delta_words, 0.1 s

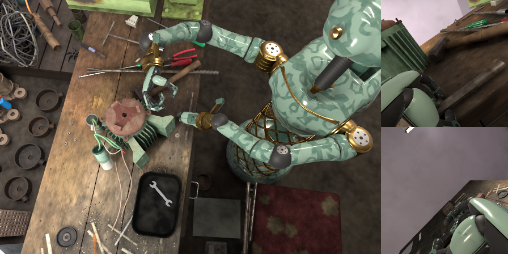R -55 700 301, 74 0 -67, -67 10 -74, 17, tips 14 19 91, 15 60 92, 6 37 62. L -8 1025 378, -4 96 27, 99 8 -13, 12, tips 15 -21 90, 15 -56 92, 6 -37 62. Camera 1023, 0 95 32, 100 0 0

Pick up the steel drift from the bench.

R right 0 open 1t500500500m500500500 L down 3 tipaway 0 close 4t500498501i500505500m500500500
